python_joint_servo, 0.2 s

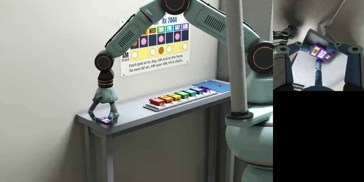R joints -44 47 84 -7 44 49, 395 412 854, 0 0 -100, 100 1 0, 48, tips 0 -32 133, 27 16 132, -28 16 133. Torso joints 280. Base. Camera -861 1261 1416, 75 -60 -28, -63 -78 -2
arm.servo_j([-0.777, 0.813, 1.463, -0.130, 0.771, 0.855])
arm.gripper.move(0.048)
arm.move_thumb(0.000, -0.032, 0.133)
arm.move_index(0.027, 0.016, 0.132)
arm.move_middle(-0.028, 0.016, 0.133)
torso.move(0.280)
base.move(0.000, 0.000, 0.000)

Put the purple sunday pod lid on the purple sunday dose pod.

arm.servo_j([-0.777, 0.812, 1.464, -0.130, 0.769, 0.855])
arm.gripper.move(0.047)
arm.move_thumb(0.000, -0.030, 0.133)
arm.move_index(0.025, 0.015, 0.132)
arm.move_middle(-0.026, 0.015, 0.133)
